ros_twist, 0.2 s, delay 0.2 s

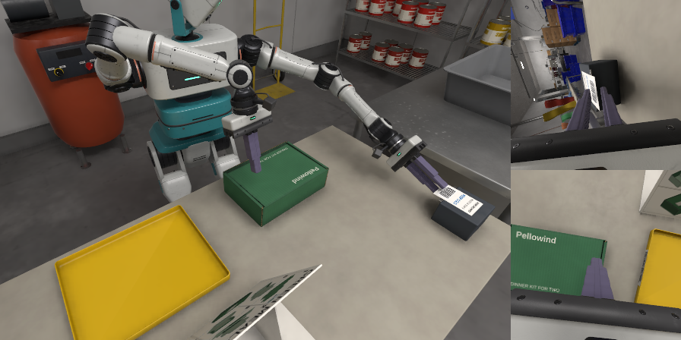R 513 14 182, 25 5 -97, 19 -98 0, 0. L 759 533 79, 93 15 -35, -34 -5 -94, 21. Base. Camera 1083 -310 734, -66 37 -65, 48 88 1

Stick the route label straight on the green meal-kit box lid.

right_twist: {linear: {x: 0.000, y: 0.000, z: 0.000}, angular: {x: 0.00, y: 0.00, z: 0.00}}
right_gripper: {position: 0.000}
left_twist: {linear: {x: 0.001, y: -0.001, z: 0.002}, angular: {x: 0.00, y: 0.00, z: 0.00}}
left_gripper: {position: 0.021}
cmd_vel: {linear: {x: 0.000, y: 0.000}, angular: {z: 0.00}}
